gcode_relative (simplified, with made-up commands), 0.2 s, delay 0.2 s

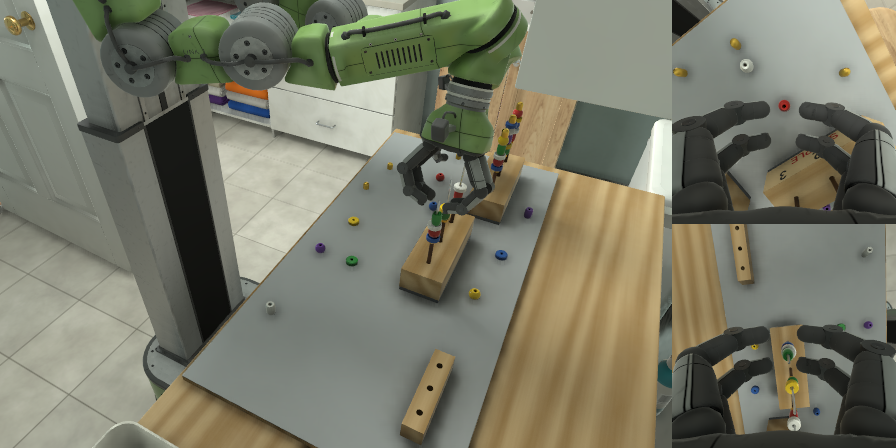R 573 -108 195, -2 -35 -94, -100 8 -1, 24, tips 18 -20 130, 18 20 130, -18 20 131, -18 -20 131. L 495 217 89, -24 16 -96, 58 82 -1, 26, tips 18 21 131, 18 -21 130, -18 -21 131, -18 20 130. Base. Camera 713 -689 649, -36 68 -64, 88 47 0

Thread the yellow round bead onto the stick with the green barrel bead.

T1 G91 G1 X24.4 Y1.8 Z-0.3 A1.1 B0.1 C7.9 S26.3
T2 G91 G1 X0.0 Y0.0 Z0.0 A0.0 B0.0 C0.0 S25.7
